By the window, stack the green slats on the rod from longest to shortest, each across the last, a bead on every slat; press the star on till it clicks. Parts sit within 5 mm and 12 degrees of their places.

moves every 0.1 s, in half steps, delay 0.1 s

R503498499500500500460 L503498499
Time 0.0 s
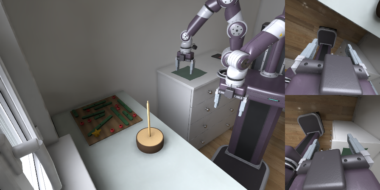C531 R561627528501600500424501565094e606519510 L590625416500600500424500564094e647533431

R502500492500504500460 L511498497500502500500
R499502481500508500460 L524498490500504500500
R496506466500514500481 L541500484500506500500
R495510449500522500500 L557498477500508500500
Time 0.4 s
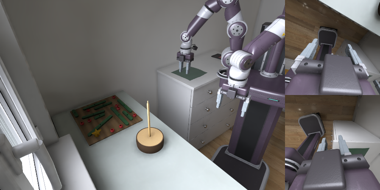C531 R560628524501600500428501569035e605520509 L594625415500600500425500567094e651531431

R490514432499528502500 L570498470500510500500
R488516420499534502500 L579498466500512500500
R487518412499538502500 L583498467500510500500
R487518412499538502500 L583498467498508499500
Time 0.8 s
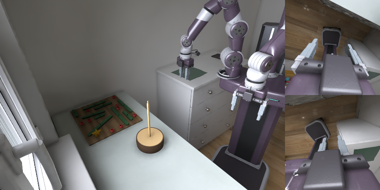C531 R557632505501600501450499586035e602521504 L612625407499600500431499573094e661526429

R487518412497538501500 L583498467499508497500
R486516414497538501500 L583498467499506497500
R489516418497538501500 L582498464500504500500
R489516422496538502500 L584498465
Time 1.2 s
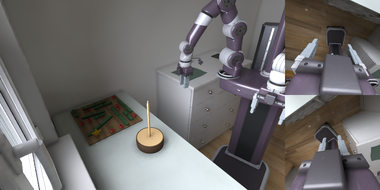C531 R554636488501600502476499597035e596523498 L630625400499600500434499576094e672522429

R489516425496538502500 L584498465499502497500
R489514427497538501500 L583498467498500496500
R489514430497538501500 L583500467499496497500
R488514431497538501500 L583500467
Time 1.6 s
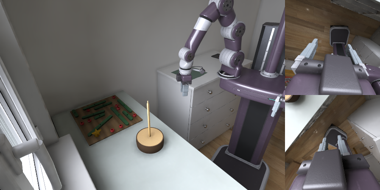C531 R552639474501600502501498600035e590526490 L645625393499600500434499575094e681520429

R490512432497538501500 L581498466499494497500
R491512435497538501500 L583498467499492497500
R492512438497538501500 L584498465499492497500
R491512440497538501500 L583498467498490496500
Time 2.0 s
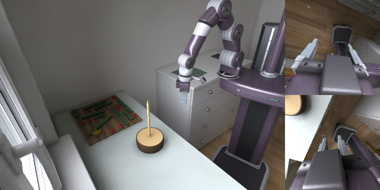C531 R549642460501600501529499596035e586530482 L662625386499600501430499572094e687519429

R490512441497538501500 L583498467498490496500
R489512443497538501500 L583498467499490497500
R491510447497534501500 L580498467499492497500
R493508455497530501500 L574498471499492497500
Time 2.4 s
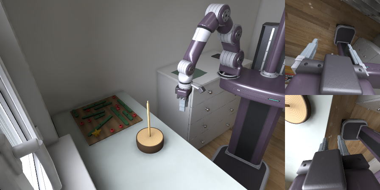C531 R547645448501600501554499584035e583535474 L680625379499600501426499567094e691519428

R495506468499524502500 L559500476
R497502480499516502500 L541500484499496497500
R499500490 L523498492
hold
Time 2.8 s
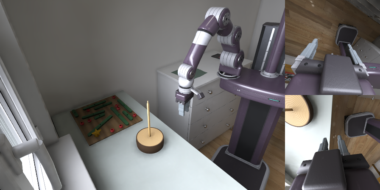C531 R546646442500600501564499577035e582537471 L689625375500600501424499564094e693520425

L502498501498500499500
hold
L502498501
hold
hold
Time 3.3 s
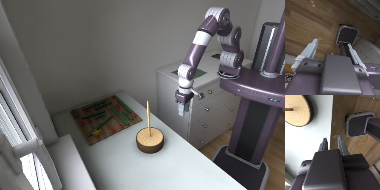C531 R546646442500600500564500577035e582537471 L689625375500600500424500564094e693520425

R502496504 L503496502
hold
hold
hold
hold
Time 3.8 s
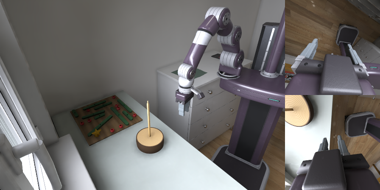C531 R546646443500600500564500577035e582537472 L689624375500600500424500564094e693520425

R502494501 L501494503e498494499
R501480503e498482499 L501482503e499480497
R501464503e498466499 L501464503e499464497
R501452503e500454500 L502452501e500454500
R502444501e502448501 L502444501e500452504
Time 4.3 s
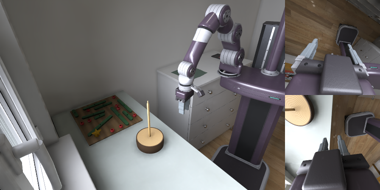C531 R546640443500600500564500577035e582530472 L689619375500600500424500564094e693513426

R502444501e503450502 L502444501e502452505
R502448501e502454501 L501448503e501454503
R501454503e500456500 L501454503e500456500
R499464502e495460497 L501464503e499458493
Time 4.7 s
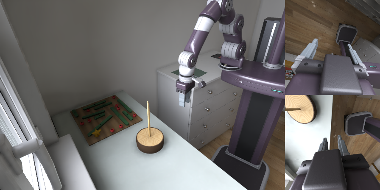C531 R546629443500600500564500577035e583519472 L689607375500600500424500564094e693503427

R500478500e493474496 L501480503e499470490
R502494501
L502498501
hold
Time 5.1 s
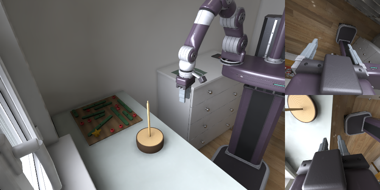C531 R546626442500600501564500577035e582516471 L689604375500600500424500564094e693499425

hold
hold
B503497498
B511489493
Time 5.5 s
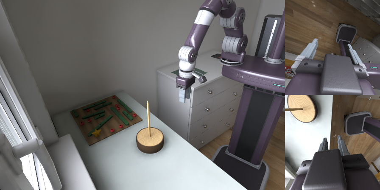C531 R546626443500600500564500577035e581516471 L689604375500600500424500564094e692499425

B521479487
B530470481
B536463477
B540458474
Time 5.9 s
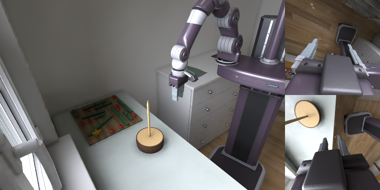C531 R531625447500600500567500574035e564516475 L671604373500600500427500568094e672499423

B541457473
B540459475
B534465478
B527473483
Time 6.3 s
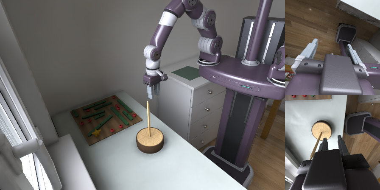C531 R502626456500600500572500569035e540516481 L636604372501600500432500573094e643499422

B518482489
B508492495
hold
B500500499
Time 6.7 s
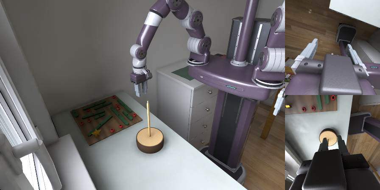C531 R492626461500600500574500567035e534516484 L623604373501600500434501575094e636499422

B501499499
B502498499
B503497498
B504496498
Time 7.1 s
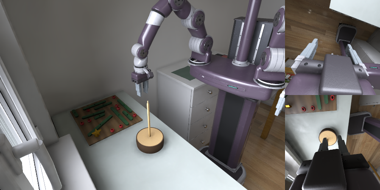C531 R492626461500600500575500567035e532516484 L623604372500600500434500575094e634499421

B504496498
R503496502 B505496497
B505495496
B506494496
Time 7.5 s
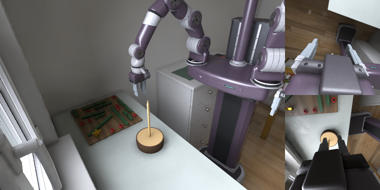C531 R489625462500600500575500566035e529516485 L620604372500600500435500576094e631499421

B506494496
B507493496
B507493496
B507493496
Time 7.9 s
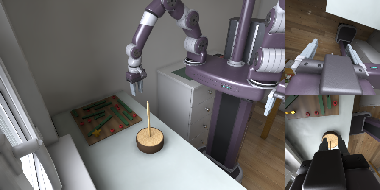C531 R485625464500600500576500565035e525516486 L614604373500600500436500577094e626499421

B507493495
B507493495
B508492495
B508492495
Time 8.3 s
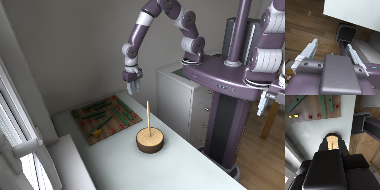C531 R481625466500600500577500564035e521516488 L608604373500600500437500578094e620499422

B508492495
B507493496
B507493496
B507493495
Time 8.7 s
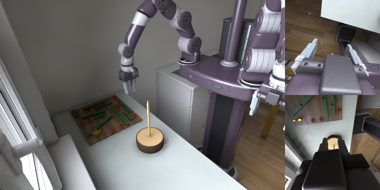C531 R475626468500600500578500563035e516516490 L602604374500600500438500578094e615499422

B507493495
B507493496
B507493496
B506494496
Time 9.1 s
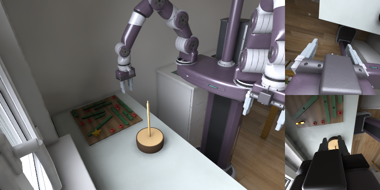C531 R471625471500600500579500562035e512516491 L596604374500600500439500579094e610499422

B506495496
B505495497
B504495497
B504496498
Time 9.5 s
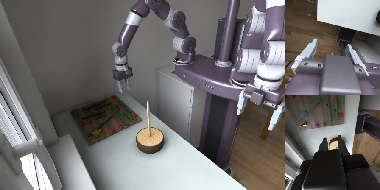C531 R468625472500600500579500561035e509516493 L592604375500600500440500580094e606499423

B504497498
B503497498
B502498498
B501499499
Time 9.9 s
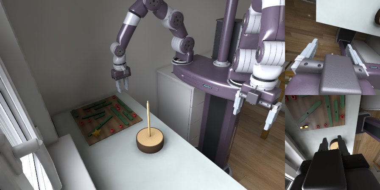C531 R465626473500600500580500560035e507516493 L589604375500600500441500580094e604499423

hold
hold
hold
hold
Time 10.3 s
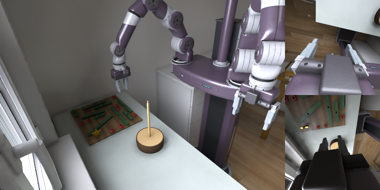C531 R465625474500600500580500560035e507516493 L589604375500600500441500580094e604499423

hold
hold
hold
hold
hold
